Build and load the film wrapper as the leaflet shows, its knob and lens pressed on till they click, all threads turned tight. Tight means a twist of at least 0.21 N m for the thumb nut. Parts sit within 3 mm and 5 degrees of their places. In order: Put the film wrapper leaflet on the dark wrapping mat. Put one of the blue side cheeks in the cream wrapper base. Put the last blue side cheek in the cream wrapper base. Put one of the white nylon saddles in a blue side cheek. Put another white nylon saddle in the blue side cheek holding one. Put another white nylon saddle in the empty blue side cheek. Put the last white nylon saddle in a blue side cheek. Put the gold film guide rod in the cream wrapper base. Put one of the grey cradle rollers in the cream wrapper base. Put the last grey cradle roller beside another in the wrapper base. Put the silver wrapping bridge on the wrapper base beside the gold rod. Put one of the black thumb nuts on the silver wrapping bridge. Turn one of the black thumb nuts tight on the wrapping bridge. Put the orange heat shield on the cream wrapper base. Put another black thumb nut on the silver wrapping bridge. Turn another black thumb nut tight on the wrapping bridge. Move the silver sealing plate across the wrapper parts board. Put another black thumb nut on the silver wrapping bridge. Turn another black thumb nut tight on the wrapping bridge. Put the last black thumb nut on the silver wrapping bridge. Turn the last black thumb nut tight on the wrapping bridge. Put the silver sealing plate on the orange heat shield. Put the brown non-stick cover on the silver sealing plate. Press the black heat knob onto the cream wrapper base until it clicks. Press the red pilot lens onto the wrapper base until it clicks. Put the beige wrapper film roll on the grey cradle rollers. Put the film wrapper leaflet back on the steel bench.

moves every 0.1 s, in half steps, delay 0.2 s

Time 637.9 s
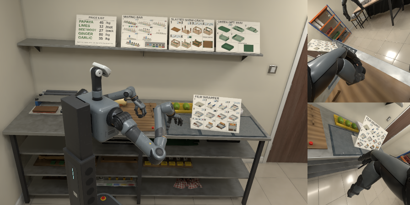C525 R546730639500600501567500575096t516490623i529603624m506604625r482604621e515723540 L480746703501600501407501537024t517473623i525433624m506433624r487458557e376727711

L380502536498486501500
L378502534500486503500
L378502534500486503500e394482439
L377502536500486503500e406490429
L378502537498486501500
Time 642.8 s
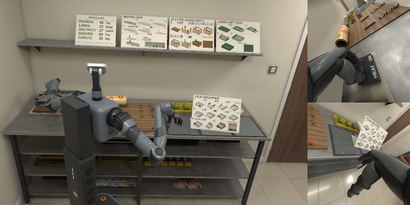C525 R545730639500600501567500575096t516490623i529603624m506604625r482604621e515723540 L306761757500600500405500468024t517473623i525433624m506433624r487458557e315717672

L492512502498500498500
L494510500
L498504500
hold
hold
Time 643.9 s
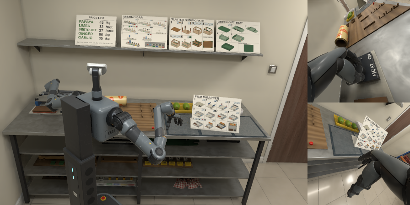C525 R545730639500600501567500575096t516490623i529603624m506604625r482604621e515723540 L305763757501600500405501468024t517473623i525433624m506433624r487458557e316717673

L500510500t503469488m500516493r500499500
hold
hold
hold
L498504500
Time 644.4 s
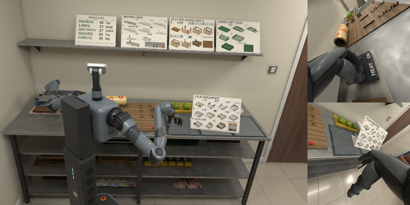C525 R545730639500600501567500575096t516490623i529603624m506604625r482604621e515723540 L305765757501600500405501468024t517473623i525433624m506433624r486457557e316718673

L498510500
L498512502
L498516502
L498520502
L498522502
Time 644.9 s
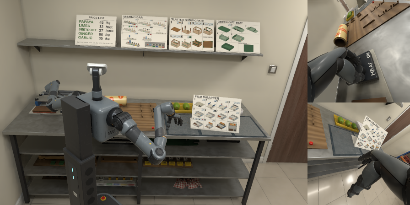C525 R545730639500600501567500575096t516490623i529603624m506604625r482604621e515723540 L305766757501600501405501468024t517473623i525433624m506433624r486457557e316718673

hold
hold
L498512502m500515495
L496506502
L496498502
L498494502
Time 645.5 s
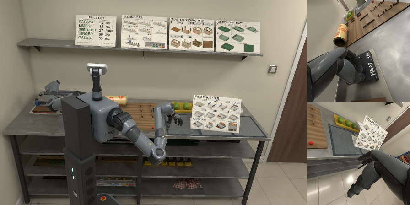C525 R546731638500600501567500575096t516490623i529603624m506604625r482604621e515723540 L305766757501600501405501468024t517473623i525433624m506433624r486457557e316718673

L498494502
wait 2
L500498502t502476492i499513496m500512495
L498500502t501492498i500505499m500504499
L498500502t500501500i500499500m500499500
Lt500501500i500499500m500499500
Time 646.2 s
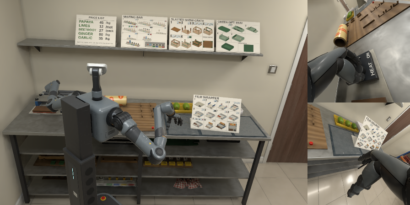C525 R545730639500600501567500575096t516490623i529603624m506604625r482604621e515723540 L305766757501600500405501468024t517473623i525433625m506432625r486457557e316718673

Lt500502500i500498500m500498500
Lt500502500i500498500m500498500
Lt500506500i500495500m500495500r500501501
Lt500508500i501492500m500493500r500501505
Lt500506500m500495499r500503507
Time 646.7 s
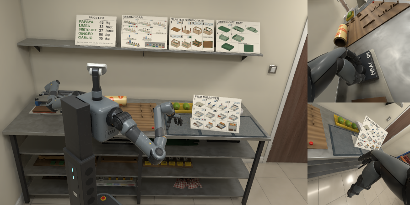C525 R545730639500600501567500575096t516490623i529603624m506604625r482604621e515723540 L305766757501600500405501468031t517476623i526429625m506429625r486457557e316718673

Li500498500m500498500r500502507
Lr500501505 E498500
Li500502500r500500503 E482500
E454500
Lr500500501 E420500
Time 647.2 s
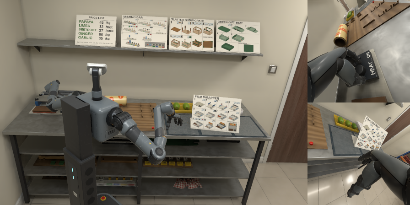C525 R545730639500600501567500575096t516490623i529603624m506604625r482604621e515723540 L305766757501600500405501468043t517483623i526423625m506423625r487460565e316718673

E392500
E377500
E378500
E397500
E429500
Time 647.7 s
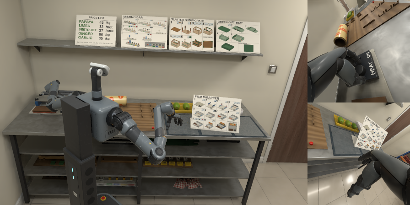C525 R545730639500600501567500575096t516490623i529603624m506604625r482604621e515723540 L305766757501600500405501468043t517483623i526424625m506423625r487460566e316718673

hold
hold
hold
hold
hold
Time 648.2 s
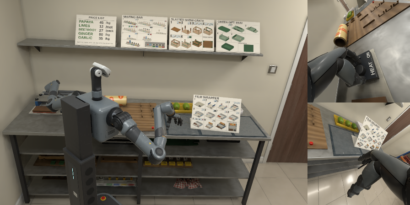C525 R545730639500600501567500575096t516490623i529603624m506604625r482604621e515723540 L305766757501600500405501468043t517483623i526424625m506423625r487460566e316718673

hold
L500498500i500501500m500501500
L500482500t500496501i499506500m500506500
L503462500
L509442497t500495500i499506500m500506500
L519428494t500495500e483478485
L550428486500504500500t500493499i500504499m500504499e485490473
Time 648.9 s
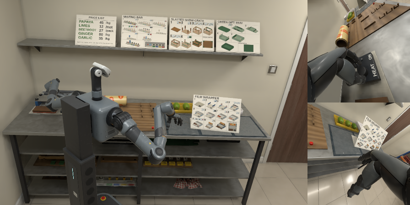C525 R545730639500600500567500575096t516490623i529603624m506604625r482604621e515723540 L305760757501600500405501468034t517480624i526429625m506429625r487460566e316717673

L583442480t499498500i500501500m500501500
L607468474499506499500t500499500
L617490470499506499500
L620500470500506497500
L621502468500508497500
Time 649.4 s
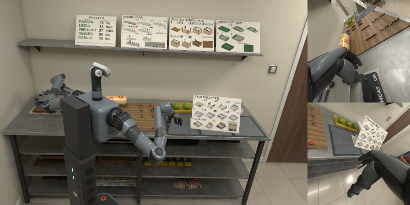C525 R545730639500600500567500575096t516490623i529603624m506604625r482604621e515723540 L325746752500600501404500471027t517475624i525432625m506432625r487460566e313717665

L623502470499508496500
L623502470499506496500e506514489
L623502470500506497500
L621502468500506497500
L621502468500506497500
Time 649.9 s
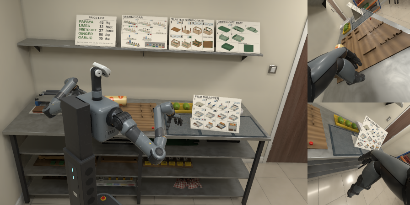C525 R545730639500600500567500575096t516490623i529603624m506604625r482604621e515723540 L357745744501600500403502477027t517475624i525432625m506432625r487460566e315724659

L621502468500508497500
L621500471500508497500
L621500471500506497500
L620500470501506499500
L620500470501506499500
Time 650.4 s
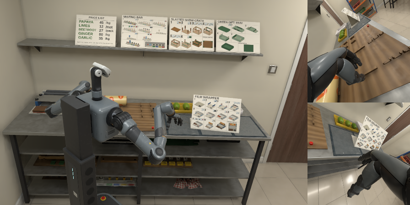C525 R545730639500600500567500575096t516490623i529603624m506604625r482604621e515723540 L390746735503600500401503483027t517475624i525432625m506432625r487460566e317726663

L620500470500506497500
L621500471500506497500
L620500473500506497500
L618500471500508497500
L621500471
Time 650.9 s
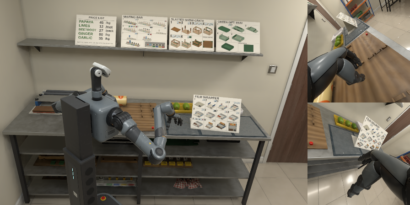C525 R545730639500600501567500575096t516490623i529603624m506604625r482604621e515723540 L423746726503600500401503489027t517475624i525432625m506432625r487460566e323725679

L621500471503506497500
L620500473503506497500
L620500473500506497500e603524554
L623500473500506497500e610528544
L623500473500506497500e616522536
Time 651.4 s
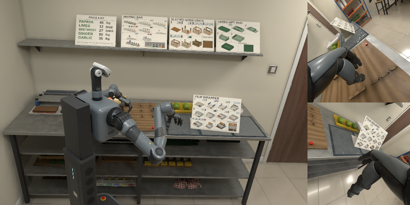C525 R545730639500600500567500575096t516490623i529603624m506604625r482604621e515723540 L455746717504600500400504495027t517475624i525432625m506432625r487460566e342725700

L621500471500506497500
L621500471502508496500
L621500471503508497500
L621504471501506499500
L613520474500504497500
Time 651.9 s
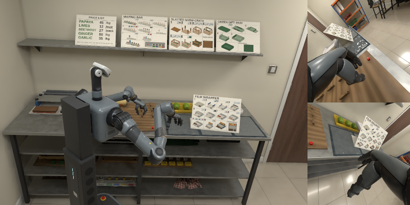C525 R545730639500600500567500575096t516490623i529603624m506604625r482604621e515723540 L488745709505600499400505502027t517475624i525432625m506432625r487460566e374730709

L597540478502504496500
L561558486
L528564495501502499500
L507556502
L501536501
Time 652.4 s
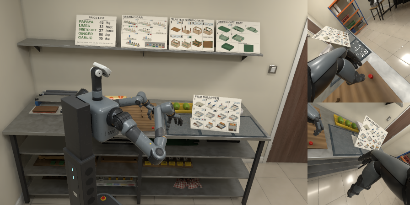C525 R546730639500600501567500574096t516490623i529603624m506604625r482604621e515723540 L512755702506600500400506506027t517475624i525432625m506432625r487460566e398730707

L500518500
hold
hold
L499500501
hold
hold
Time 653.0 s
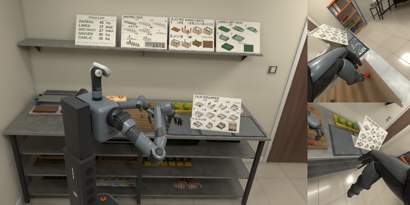C525 R545730639500600501567500575096t516490623i529603624m506604625r482604621e515723540 L513762702506600500400506506027t517475624i525432625m506432625r487460566e397733704

hold
L499514496500502500500
L497530494
L497540494501502499500
L499542496
L499536499
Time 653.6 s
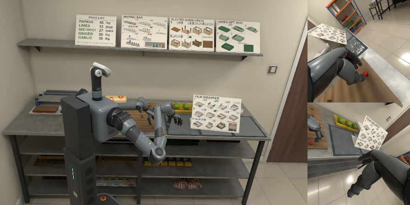C525 R545730639500600501567500575096t516490623i529603624m506604625r482604621e515723540 L512766702506600500400506507027t517475624i525432625m506432625r487460566e397734704

L499526501
L499514499
L499506499
hold
hold
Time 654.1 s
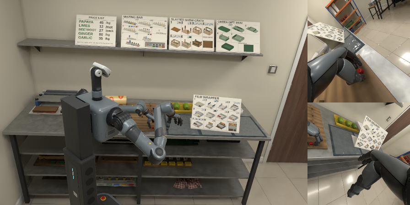C525 R545730639500600501567500575096t516490623i529603624m506604625r482604621e515723540 L512773702507600500400507507027t517475624i525432625m506432625r487460566e396736702

Lt500495500i499506500m500506500
hold
Lt500495500i499507500m500506500
Lt500495500i499507500m500506500
Lt500495500i499507500m500506500
Lt500494500i499507500m500506500
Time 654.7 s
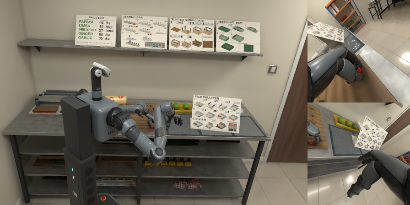C525 R545730639500600501567500575096t516490623i529603624m506604625r482604621e515723540 L512773701507600500400506507017t517471624i525438625m506438625r487460566e396736702

Lt500498499i500503499m500501499
Lt501485496i499507497m500506497r500500499
Lt503473489i499513494m500511493r500500497
Lt504465484i499517492m500515491
Lm500515492r500500497
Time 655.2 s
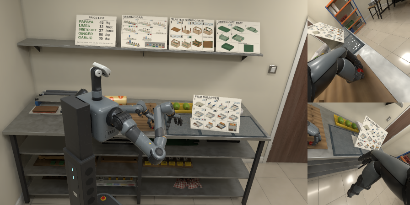C525 R545730639500600501567500575096t516490623i529603624m506604625r482604621e515723540 L512773701506600500400506507010t517469624i524443625m506442625r487460566e396736702

Lt504468485i499517492m500516492r500500497
Lt504471488i499515494m500516493
Lt503478492i499512496m500513495r500500497
Lm500513494r500500497
L500490500
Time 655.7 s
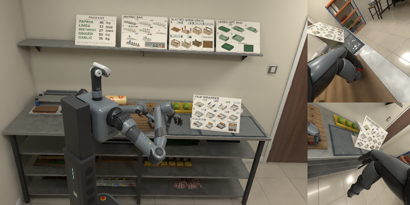C525 R545730639500600501567500575096t516490623i529603624m506604625r482604621e515723540 L512773701507600500400507507007t517466623i524444625m506441625r487460561e395736702

L500472500t503477491r500499497
L501446501
L501422501
L494404508r500499499
L482392519
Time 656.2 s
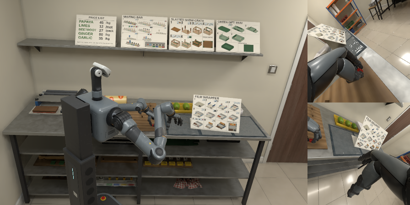C525 R545730639500600501567500575096t516490623i529603624m506604625r482604621e515723540 L512765702507600500400507507008t517467623i524444625m506441625r487459557e396735703

L462404541t503475490i499513494m500514493r500499499
L436440569499502501500t504472488i499515493m500515492
L417474589t504469487i499516493m500517492r500499500
L411490598499502501500t505468486i499517493m500517491
L411498598
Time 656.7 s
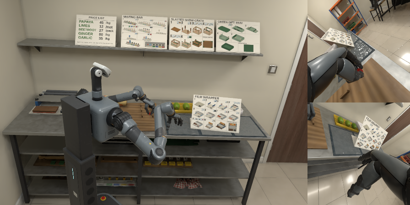C525 R545730639500600501567500575096t516490623i529603624m506604625r482604621e515723540 L502743713507600500401507508007t517467623i524444625m506441625r486458556e392727710

L412500596500502500500t505468485
L412500596
L412500596499502501500t504471487i499515493m500516492
L412500596499502501500t503477492i499512495m500513494
L412500596500502500500t503476491i499513495
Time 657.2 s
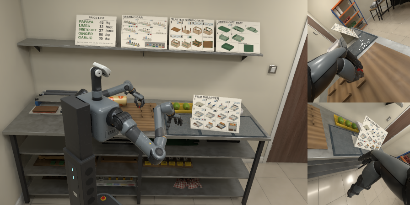C525 R545730639500600501567500575096t516490623i529603624m506604625r482604621e515723540 L478742740507600500401507509007t517466623i524444625m506441625r486457556e372723713

L412500593501502501500t503477491i499512495
L414500592500502503500t504473489i499513495m500514493
L424500583t504471488i499515494m500516492
L437500570500502500500t504474489i499513494m500514492
L452500554t504471488i499515494m500516492
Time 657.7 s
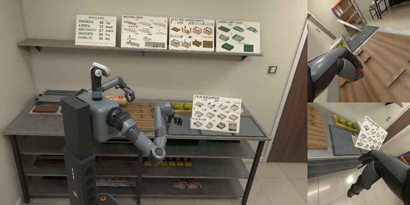C525 R545730639500600501567500575096t516490623i529603624m506604625r482604621e515723540 L454742766506600499401506512007t517467623i524444625m506441625r486457556e363717714

L466498537t504474490i499513495m500514493
L481498521t503475490
L493500507t503477491i499512495m500513494
hold
hold
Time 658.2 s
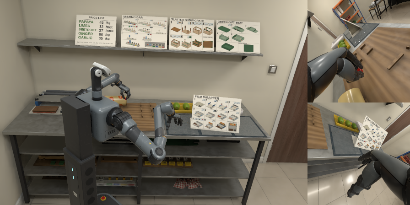C525 R545730639500600501567500575096t516490623i529603624m506604625r482604621e515723540 L445742777507600499401507512007t517467623i524444625m506442625r486457556e363714716

hold
hold
B500500503
B500500511
B500500524
L497500500 B500500537
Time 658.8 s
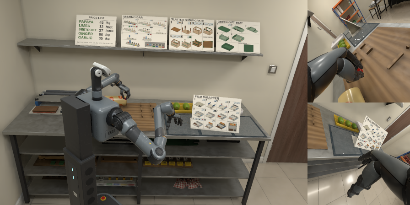C525 R545730639500600501566500575096t516490623i529603624m506604625r482604621e515723540 L444742777506600499401506512007t517467623i524444625m506442625r486457556e363714716

R497498503 L494500502 B500500548
R495498504 B500500557
B500500565
B500500571
R500500500 L497500499 B500500575
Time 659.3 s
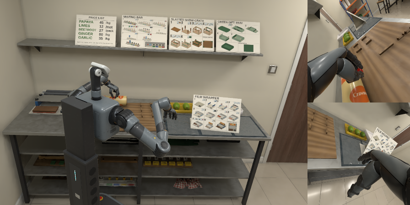C525 R536730662500600501553500585096t516490623i529603624m506604625r482604621e523723556 L414742780506600500400506495007t517467623i524444625m506442625r486457556e346714708

L497500499 B500500577
B500500578
B500500577
B500500574
B500500568
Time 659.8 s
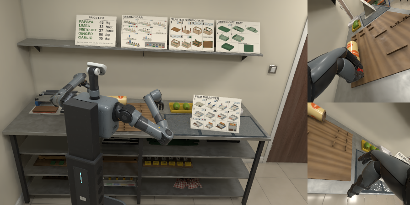C525 R513730695500600500527500596096t516490623i529603624m506604625r482604621e530723590 L362743775506600502406506468007t517467623i524444625m506442625r486457556e318714687

B500500560
B500500551
L504498500 B500500541
B500500529
R504500498 B500500517
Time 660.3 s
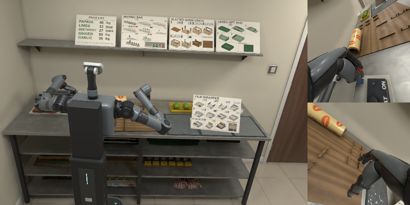C525 R488730717500600500504500600096t516490623i529603624m506604625r482604621e528723620 L322743759505600504416506447007t517467623i524444625m506442625r486457556e299714662

L504500502
hold
R502500500
hold
hold
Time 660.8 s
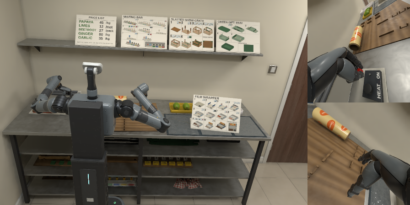C525 R483730720500600500500500600096t516490623i529603624m506604625r482604621e527723627 L316742756505600504418506443007t517467623i524444625m506442625r486457556e296714656

L502514502
L506528504
L510542506500502500500
L510550506
L510554506
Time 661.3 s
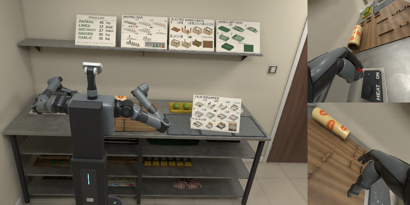C525 R483730720500600500500500600096t516490623i529603624m506604625r482604621e527723626 L317747756505600504418506443007t517467623i524444625m506442625r486457556e297715656

L510552506
L508540504
L506526504500502500500
L502512502
L502504500
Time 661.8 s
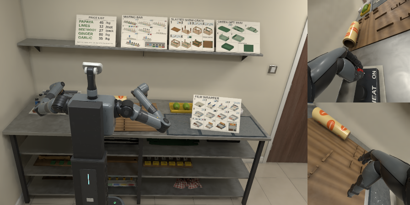C525 R483730720500600500500500600096t516490623i529603624m506604625r482604621e527723626 L320759758505600504417506444007t517467623i524444625m506442625r486457556e300720657

hold
hold
hold
L498510498
L498520498502500500500
L500520498
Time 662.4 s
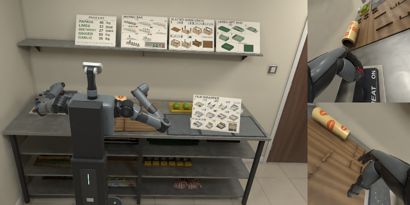C525 R483730720500600500500500600096t516490623i529603624m506604625r482604621e527723626 L320760758505600503417506445007t517467623i524444625m506442625r486457556e300720657

L500514500
L500508500
Lm500513493
hold
hold
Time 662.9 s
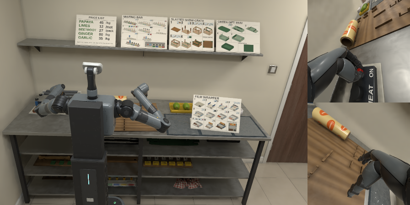C525 R483730720500600500500500600096t516490623i529603624m506604625r482604621e527723626 L320764758505600504417507445007t517467623i524444625m506442625r486457556e301722657

hold
hold
L500506500
L500512500
L500514498
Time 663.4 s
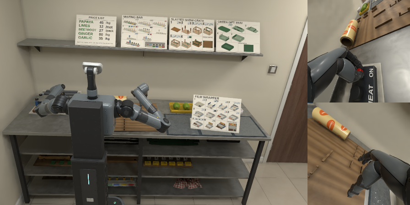C525 R483730720500600500500500600096t516490623i529603624m506604625r482604621e527723626 L320765758505600504417507445007t517467623i524444625m506442624r486457556e301722657

L500516498t503473489i499512495m500514493
L500516500t504470487i499514494m500516492
Lt504468485i499515493m500517491
hold
Lt504468486
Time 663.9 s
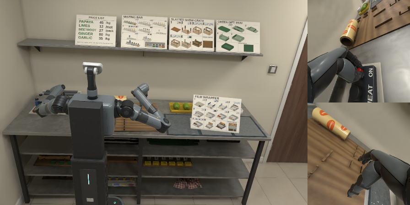C525 R483730720500600501500499600096t516490623i529603624m506604625r482604621e527723626 L320765758505600505417507445007t517467623i524445625m506442624r486457556e301722657

hold
L500508498
L500502498
L500496498
L500492498500500498500
